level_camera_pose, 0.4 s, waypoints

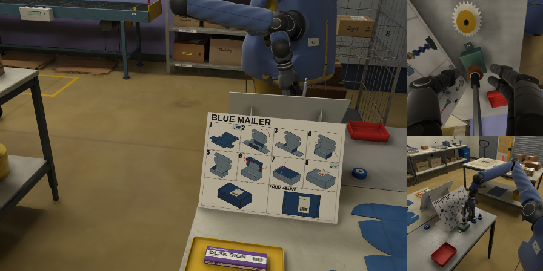R 394 654 1501, 29 95 -11, 50 -6 86, 60, tips 0 -42 176, 15 40 178, -15 40 178. Base. Camera 1529, 1 47 88, 100 -2 0
R599664625529595489550494586060t500500500i500500500m500500500 B500500500

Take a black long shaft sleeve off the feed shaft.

R600663625529595489550494586059t500502500i500498500m500498500
